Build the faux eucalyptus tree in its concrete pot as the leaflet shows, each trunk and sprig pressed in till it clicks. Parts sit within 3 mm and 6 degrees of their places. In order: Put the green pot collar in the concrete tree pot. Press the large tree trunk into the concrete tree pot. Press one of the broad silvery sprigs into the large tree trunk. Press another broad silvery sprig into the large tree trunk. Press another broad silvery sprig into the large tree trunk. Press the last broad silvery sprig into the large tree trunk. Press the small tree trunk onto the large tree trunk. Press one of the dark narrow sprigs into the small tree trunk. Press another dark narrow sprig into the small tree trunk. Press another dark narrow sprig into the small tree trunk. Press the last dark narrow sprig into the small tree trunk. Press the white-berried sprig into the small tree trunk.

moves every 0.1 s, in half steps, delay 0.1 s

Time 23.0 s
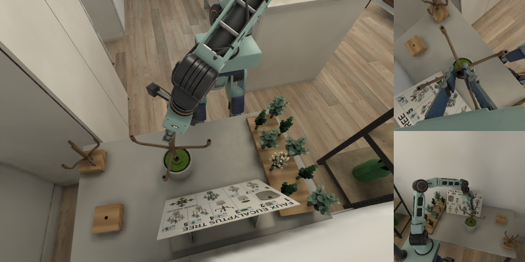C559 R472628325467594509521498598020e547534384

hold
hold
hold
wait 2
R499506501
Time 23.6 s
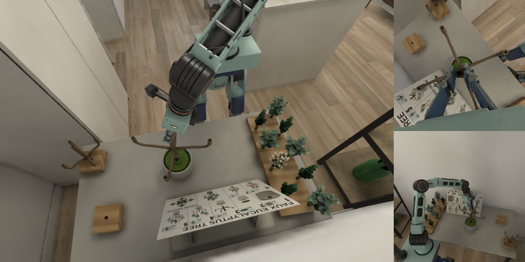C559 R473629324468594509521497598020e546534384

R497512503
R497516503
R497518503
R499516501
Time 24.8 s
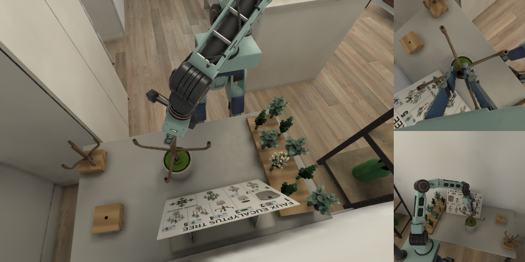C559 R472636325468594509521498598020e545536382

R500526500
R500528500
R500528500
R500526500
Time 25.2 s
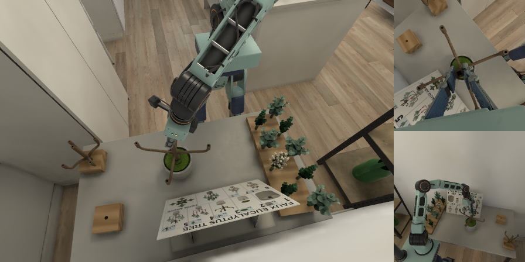C559 R472641325468594509520498598020e545538379

R500524500
R500530500
R500532500
R499532499
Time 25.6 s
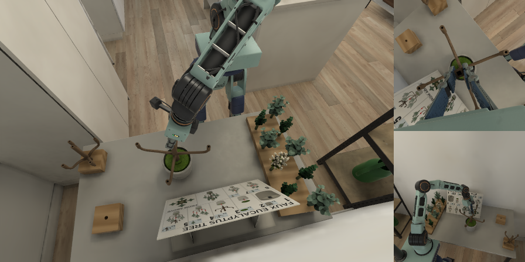C559 R472642325468594508520499598021e546538379

R499530499
R499522499
R499512499
R499502499
R499494499
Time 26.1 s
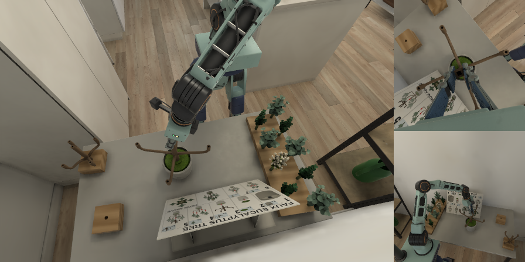C559 R472642325468594508520498598020e546538379

R499492499
hold
hold
R499496499500500500520
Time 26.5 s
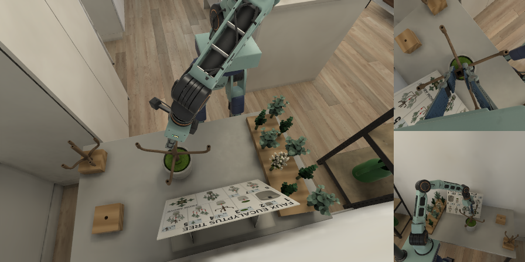C559 R472642325468595509520498598021e545538379

R499498499
R500500500
hold
hold
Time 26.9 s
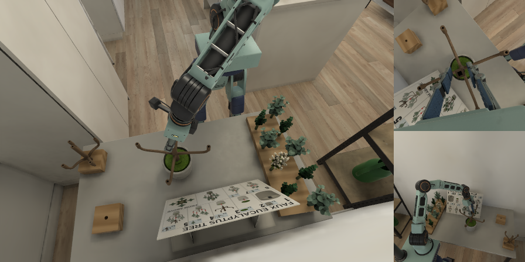C559 R472642325468594508520498598041e545538379

hold
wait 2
R504490499
R509478498
R513466497
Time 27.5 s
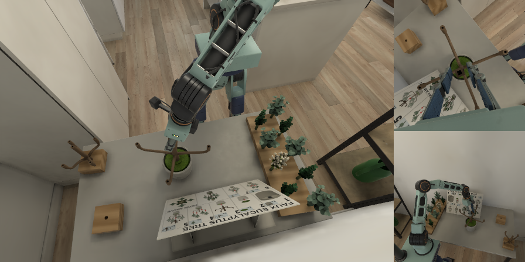C559 R473639325468595508520498598041e546537380

R521462497501500501500
R544468498501498504500
R568476504501494507500
R589484509502490509500
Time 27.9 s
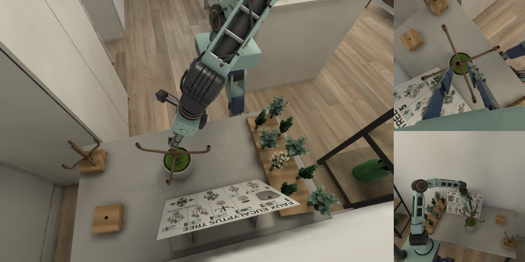C559 R482632325466594508518498598041e552533386

R600490513504488510497
R605496516502486511497
R606498520502486511500
R603500523502486511500
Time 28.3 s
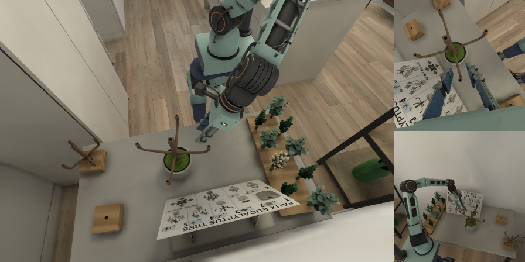C559 R505631328457590505508499600038e566531398

R602502522502486511500
R603506523501486510500
R602508524501486510500
R602508524501484510500
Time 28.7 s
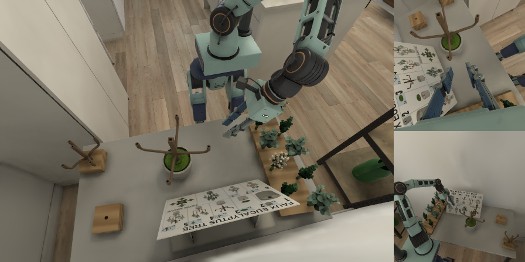C559 R527632333449586499497499600038e577532411

R603510526499484511497
R605512527499484511500
R602516527499484511500
R599518527499482511500
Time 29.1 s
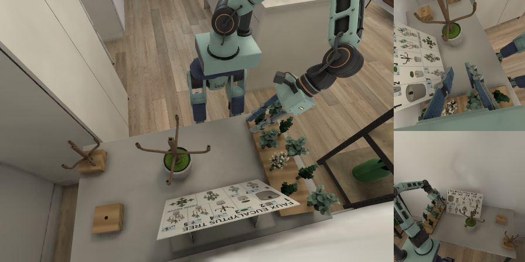C559 R550634339442581492485499599035e588537423

R600520529498482510500e545536551
R599522527497482511500e545540548
R599526527497482511500e541542543
R598532526497482511497
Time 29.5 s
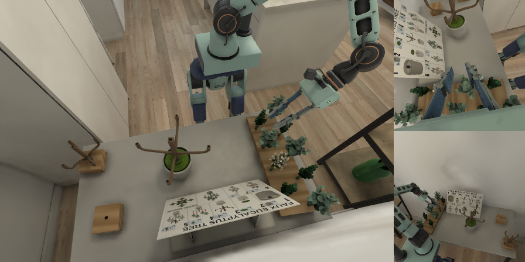C559 R572639345437576481471499596035e597545434

R598536526497482511500
R595540525495482512500
R594546524494480511500
R591554521494480511500
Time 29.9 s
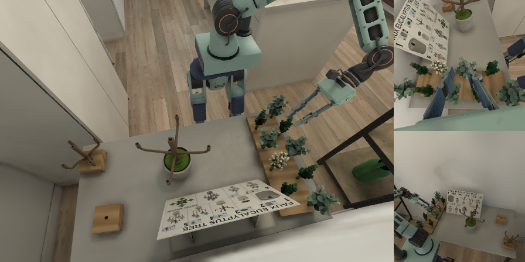C559 R593648351434568469458500591032e606558442

R585558518494482511500
R577566514494482511500
R573576510492482512500
R559584503492484512500
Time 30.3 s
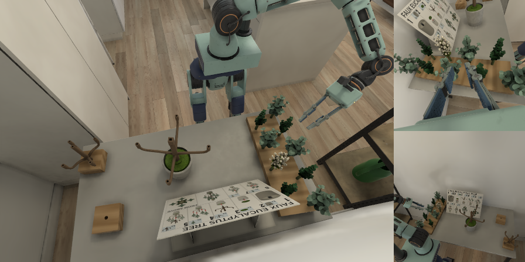C559 R611662354432560457446500584032e613576445

R548590497491486511500
R533586492492488509500
R518574490494492505500
R505550488497494503500
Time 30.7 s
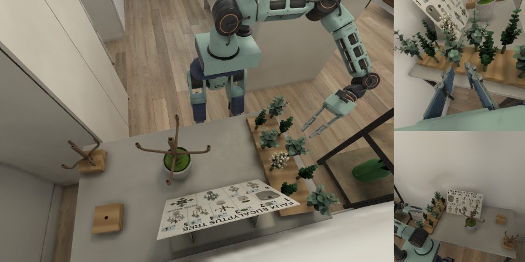C559 R619681353432551448439500579032e616597443

R499530490
R499514496
hold
hold
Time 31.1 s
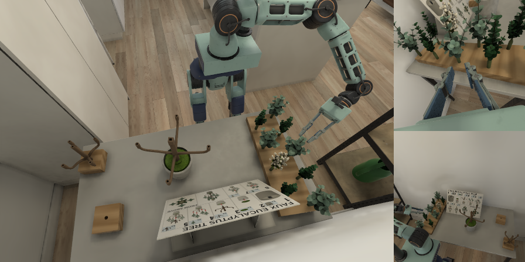C559 R618684352432551447438500579032e616600443

hold
R493504493
R484512485499500501500
R470520473
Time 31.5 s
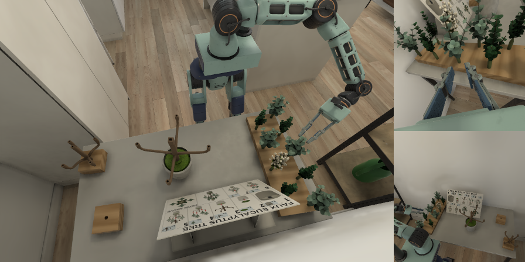C559 R617685350432551447438500579032e616601442

R462526467
R457528463499500499500
R459528466
R465526470
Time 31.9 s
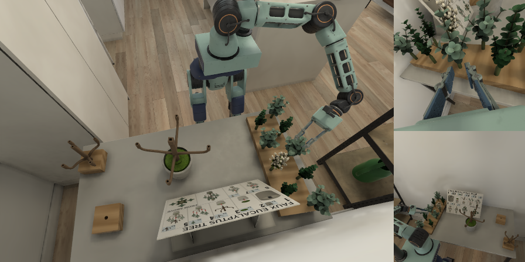C559 R607692342432550446438501579032e616604438

R468524473499500501500
R473520479
R478516482
R485510489
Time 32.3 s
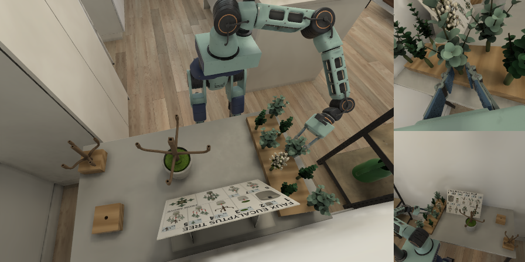C559 R602696337432549446438501579032e616607435

R492506494
R497502497
R499500499
R500500500500500500469
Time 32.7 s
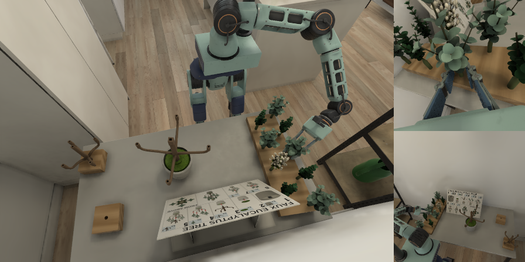C559 R601697336432550446438501579032e616608435

hold
hold
hold
R500500500
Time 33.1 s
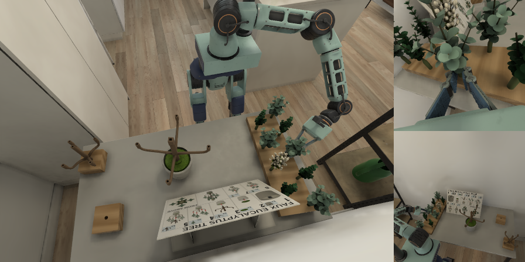C559 R601697337432550446438501579012e616608435

hold
hold
hold
R500488500
R500474500
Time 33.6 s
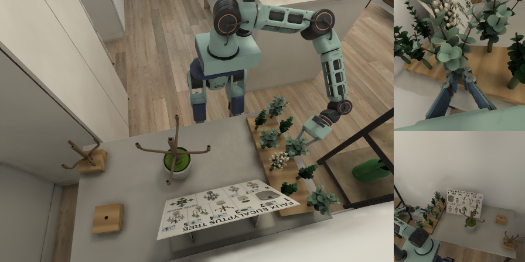C559 R601696337432549446438501579012e616607435

R500454500
R499436499
R493418493500504500500
R487404488500508500500
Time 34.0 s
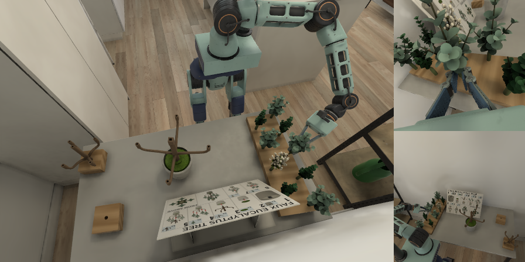C559 R600682336432550446439501579012e616596437

R472402487500514503500
R457406488500516503500
R440416492499518501500
R425426497499520501500
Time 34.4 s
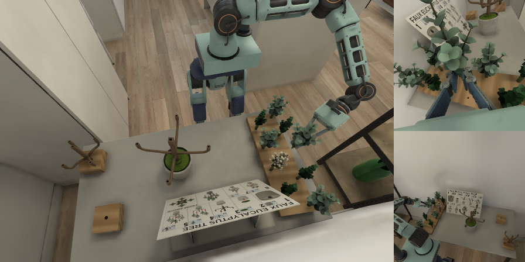C559 R591662334426550454448501585012e614582435

R416436502498522504500
R409444506498524504500
R406456511500524503500
R404462513500522503500
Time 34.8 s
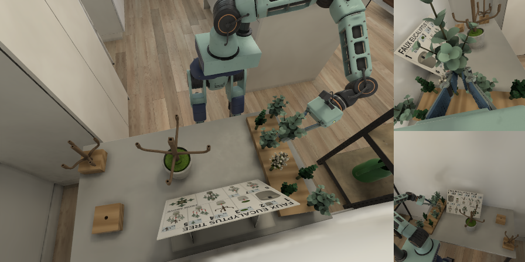C559 R572650335419549467463501593012e612573433

R401466515499522501500e491476490
R398470518499522501500e491478487
R398474521499522501500e490478482
R398478521501520501500e489480478
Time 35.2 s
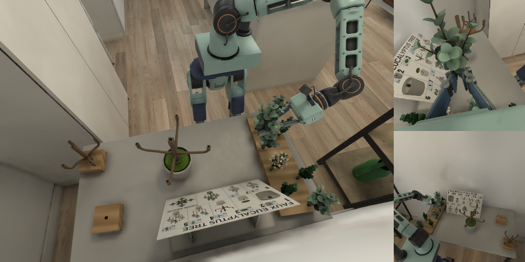C559 R547643339414548482480502598012e609567430

R397480522501520501500
R397482522500522503500
R399484525499522501500
R399486525500520500500
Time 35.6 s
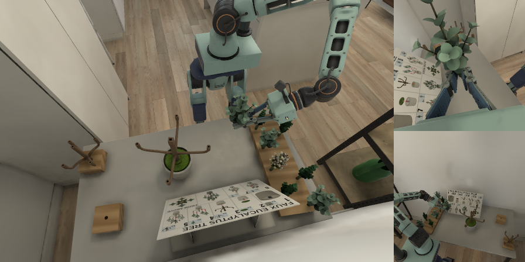C559 R527639344412547494494501600012e606564423

R398488527500520500500
R397490525501520501500
R398490527500520503500
R399492528499520501500
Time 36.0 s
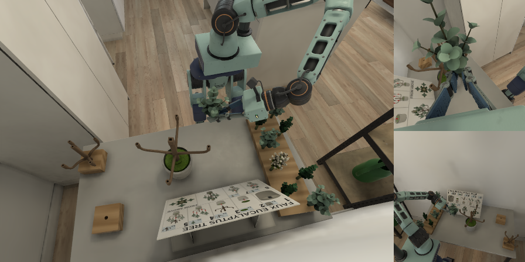C559 R502637350412547510512501599012e602563412

R399494528500520500500
R402496525500520500500
R414498523499518501500
R432500520500514503500
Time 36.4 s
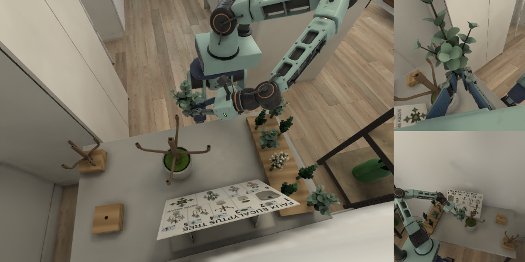C559 R481636356415547523526501596012e596563398

R454502514501510501500
R473504508500506500500
R487502503
hold
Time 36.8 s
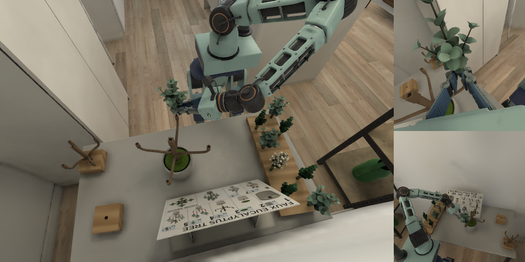C559 R476637357415546526530501595012e592564392

hold
hold
R503506500
R504512499
R503514497
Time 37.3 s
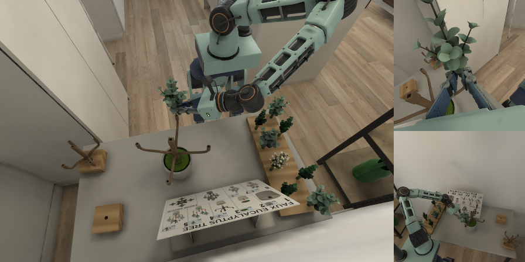C559 R476638357415546526530501595012e593565392

R501514499
R500512500
R500510500
hold
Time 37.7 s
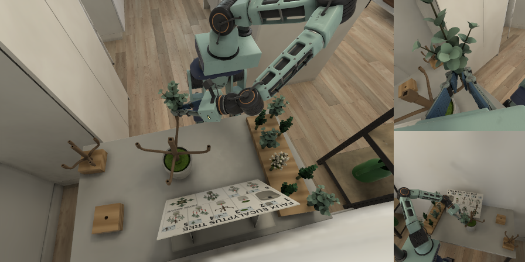C559 R476640357415546526530501595012e593567391

hold
hold
R501508499
R501516499
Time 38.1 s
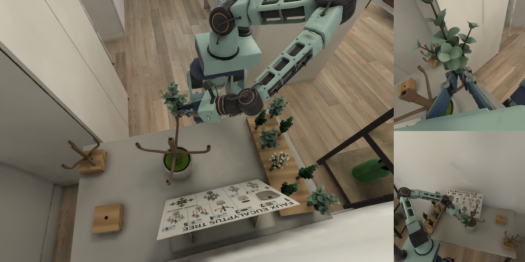C559 R476641357415546526530501595012e593567391

R501522499
R501526499
R501524499
R501524499
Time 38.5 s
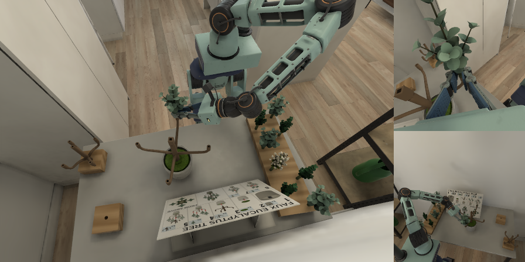C559 R476644358415545527530501595012e593570390

R502524496
hold
R502516493
R500508492
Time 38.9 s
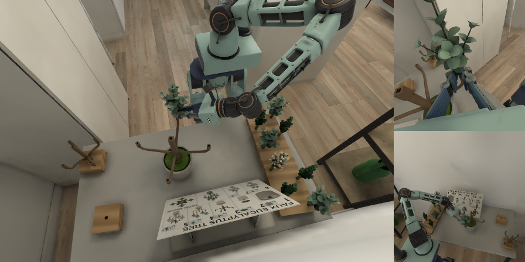C559 R476644358415545527530501595012e594570390

R500502494
R500496497
R501496499
hold
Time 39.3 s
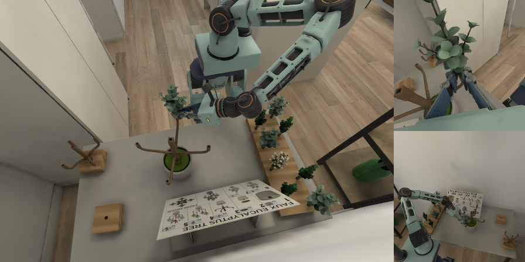C559 R476644357416547527530500595012e593569390

hold
R501500499499500501519
R501502499
R501502499
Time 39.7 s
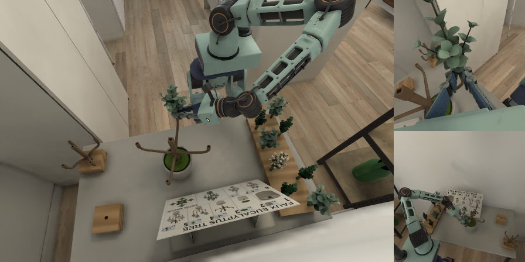C559 R477644357416547526530501595023e593569390

hold
hold
hold
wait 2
R510496496
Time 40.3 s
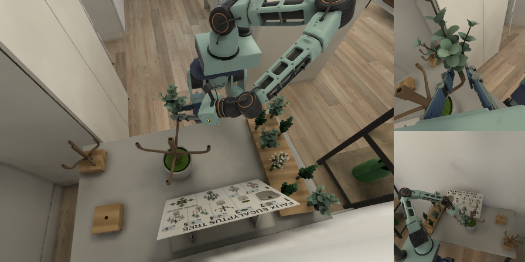C559 R476644357415546526530501595031e593569390

R522490494
R530486492
R539486490
R557490486500504500500
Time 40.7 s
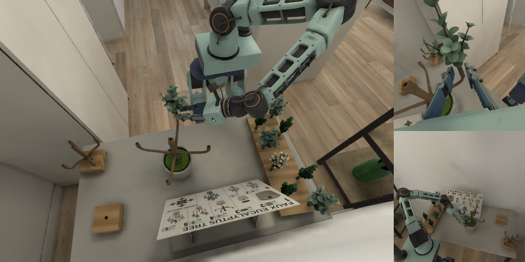C559 R484641355416547526531501595031e595567394

R578494482e511492522
R592498480501502499500e515496526
R602498479500500497500e518502529
R605500479500498497500e518500532
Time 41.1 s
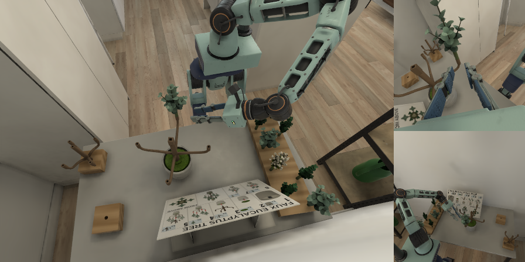C559 R502640351416547527531501595031e599566400

R603502478500496497500
R602504479500494497500
R602506479500492497500
R606508481500488497500
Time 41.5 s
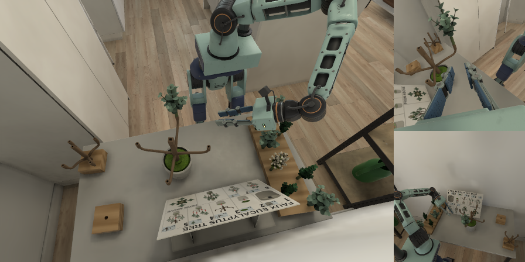C559 R525641346416549523526501596031e602567407

R602510482500488497500
R603512481500486497500
R602514482500486497500
R602518482500484497500
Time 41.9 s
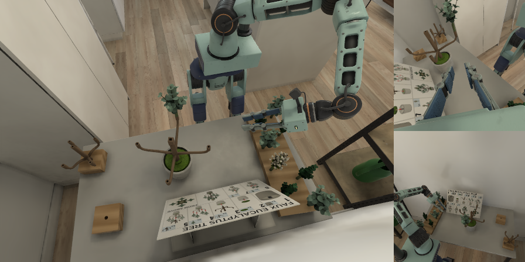C559 R551643342415551512515501599031e606570412

R602520482500484497500
R601524485500484497500
R601530488500482497500
R597536489500482497500
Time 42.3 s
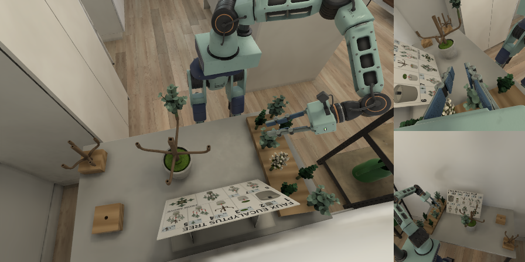C559 R570648339414552503503501600031e609576415

R595544490501484499500
R590552492501488499500
R582562496499492499500
R566576502499498499500
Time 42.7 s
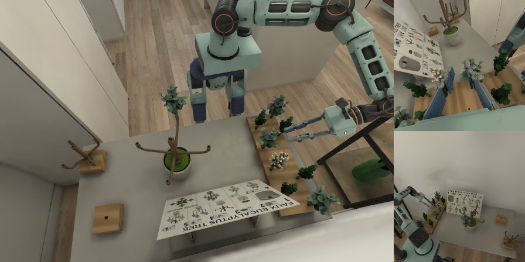C559 R593661338415552494493501600031e610588412

R548588508500506500500
R519592512501514501500
R495592515501520501500
R475582517500522500500
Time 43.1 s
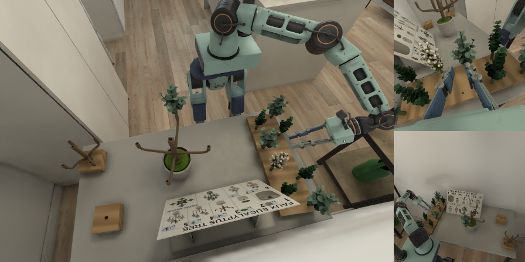C559 R596680341414551503504500600031e607607402

R464564513500518500500
R467542511500512500500
R477522504
R489508502
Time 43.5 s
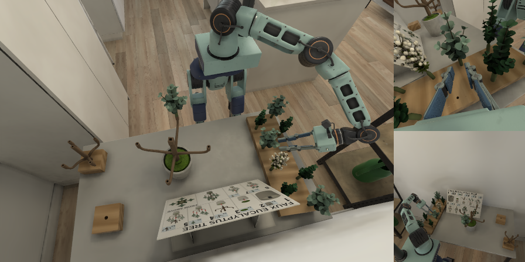C559 R590688343414550510511500599031e605612400

hold
hold
hold
R484510503500502500500
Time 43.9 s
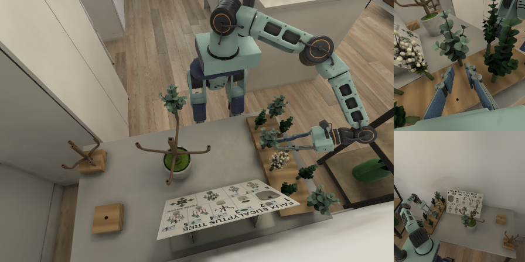C559 R589688343414551510511500599031e605612400

R466520506
R454528509
R451528508e511500522
R456526507
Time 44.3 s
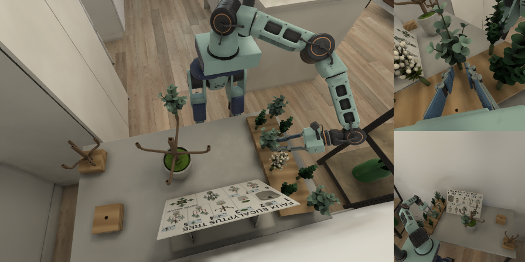C559 R579694345414550510512500599031e607611403

R464520505
R476514503
R486508502
hold
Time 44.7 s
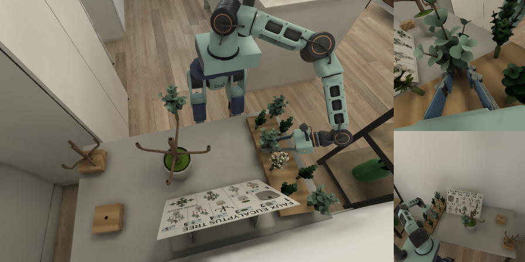C559 R575697345414550510512500599031e607611405

R499502501
hold
R500500500500500500469
hold
hold
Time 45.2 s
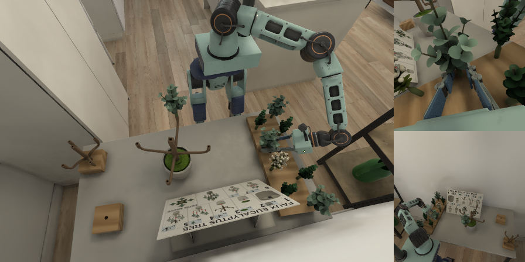C559 R575697345414551510512500599027e608611405

hold
hold
hold
hold
